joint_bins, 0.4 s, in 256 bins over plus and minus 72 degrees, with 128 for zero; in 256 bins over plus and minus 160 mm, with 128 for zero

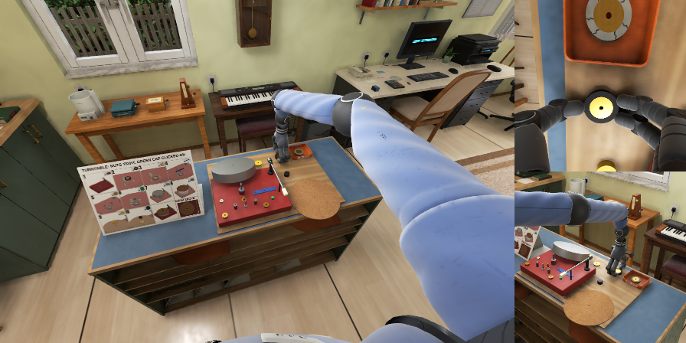R joints 82 15 -111 38 -69 12 -73, 1014 -245 872, 0 -1 -100, -98 -18 0, 46, tips 0 -35 159, 15 34 160, -15 33 160. Torso joints 864. Base. Head -7 46. Camera 140 -14 1680, 69 -8 -72, -12 -99 0

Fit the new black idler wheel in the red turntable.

129 129 128 130 127 127 129 52 128 128 128 128 128 128 128 127 127 128 128 128 128 128 128
